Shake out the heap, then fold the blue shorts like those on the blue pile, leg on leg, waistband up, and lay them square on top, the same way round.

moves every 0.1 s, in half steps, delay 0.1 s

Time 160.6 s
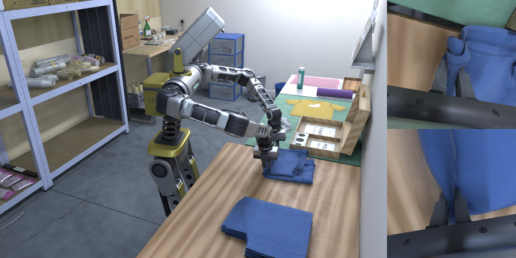C526 R582720590513599503592489463011e536632538 L601720630508599488592488463014e568634695

hold
R504486493 L505488497501500503500
R507462490 L508466494
R510450488 L509454490501500503500
R507446490 L509448490501498503500
R510444488 L510444488
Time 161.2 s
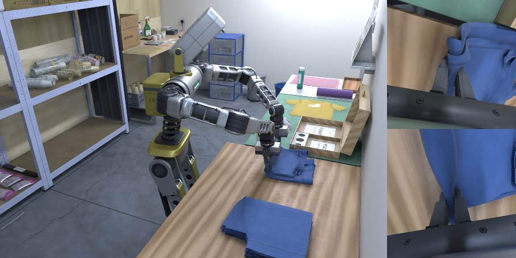C526 R584710588513599503592489463010e536627534 L602710629506599489593491464012e569630695

R511444487 L511444487
R511442487 L513442485
R511440487 L513442485
R513438485 L513440485e506470489
R512438483 L514438483e507466483
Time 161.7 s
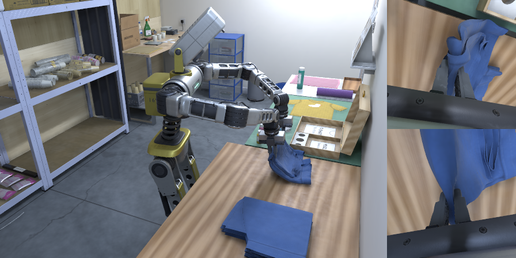C526 R588692583513599503592489463010e534618531 L606693624505599489593491464012e570623693

R509438484500502500500 L511438485502500501500
R507438485 L507438483
R507436485 L505436485
R502438486 L502438486
R497440489 L497440489
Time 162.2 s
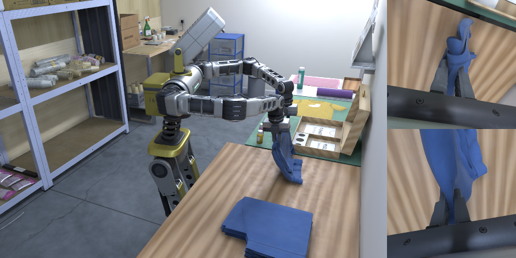C526 R589677580513599503592489462010e532610527 L608677620505599490593492464012e571615689

R492442491 L495442490
R487444494 L490442493e499470497
R487444494 L485444495e495466503
R483444495499500502500e487468494 L482446496
R480446498 L482446498
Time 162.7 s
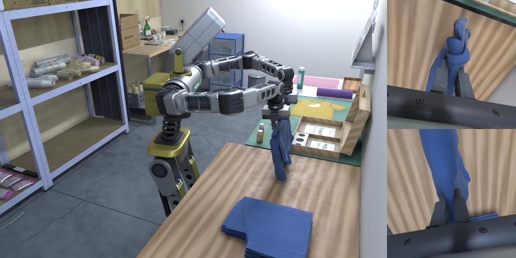C526 R586661578512599503592489462010e529602525 L604661618505599490593491464012e570607689

R477446499 L480446498
R475450500 L475450498
R475450500 L473448498
R475452500 L477452501
R484470499 L485470501
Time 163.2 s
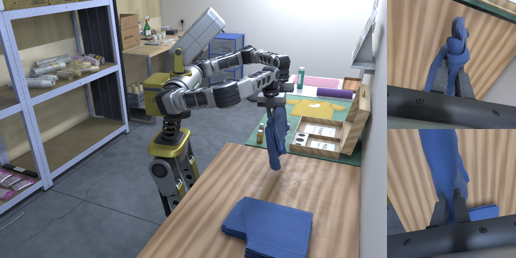C526 R579646578513599502592489462010e525595522 L598646618505599489593491464012e569601690

hold
hold
hold
hold
hold
